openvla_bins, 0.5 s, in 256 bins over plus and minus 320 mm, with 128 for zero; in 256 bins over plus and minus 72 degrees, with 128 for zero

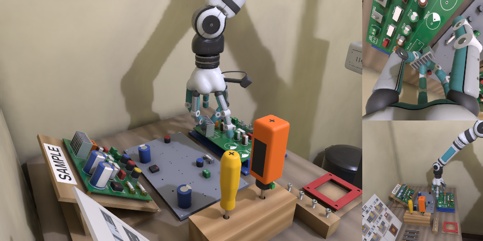R 68 -3 762, 2 89 45, -97 13 -21, 17, tips 0 -19 146, 89 -29 145, 8 13 145, -9 13 145, -93 -30 144. Base. Camera 420, -3 -89 -45

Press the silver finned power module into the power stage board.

132 127 135 127 104 116 4 128 128 128 128 128 128 128 128 128 128 128 128 128 128 128 128 128 128
